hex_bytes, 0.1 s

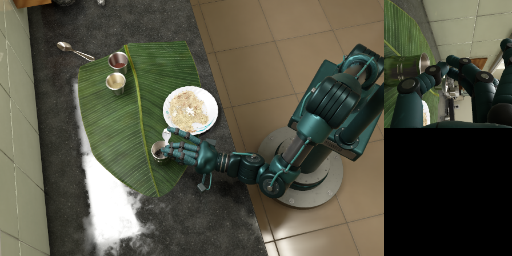R -43 1178 476, -98 2 21, 0 -100 9, 0, tips 0 -9 143, 35 77 146, 12 5 146, -12 5 146, -35 78 145. Camera 2195, 2 90 43, 100 -2 0

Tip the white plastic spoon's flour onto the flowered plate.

6F87F77E68237A67F5FFF800800800800800800800800800800800800800800800
